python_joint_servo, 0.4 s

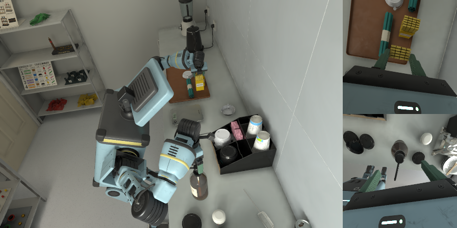R joints 159 57 -100 112 -56 107 38, 377 -280 308, 0 -1 -100, 35 -94 1, 110. L joints 129 63 -94 87 72 -109 108, 514 525 185, 1 43 -90, 100 -1 0, 53. Torso joints 435. Base. Camera 368 -860 1165, -6 72 -69, 99 -7 -15
right.servo_j([2.779, 0.986, -1.750, 1.962, -0.975, 1.860, 0.665])
right.gripper.move(0.110)
left.servo_j([2.251, 1.102, -1.637, 1.526, 1.260, -1.908, 1.878])
left.gripper.move(0.053)
torso.move(0.435)
base.move(0.000, 0.000, 0.000)

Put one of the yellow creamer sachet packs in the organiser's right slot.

right.servo_j([2.777, 0.987, -1.750, 1.964, -0.976, 1.859, 0.665])
left.servo_j([2.534, 1.028, -1.833, 1.759, 1.533, -1.999, 2.181])
left.gripper.move(0.052)
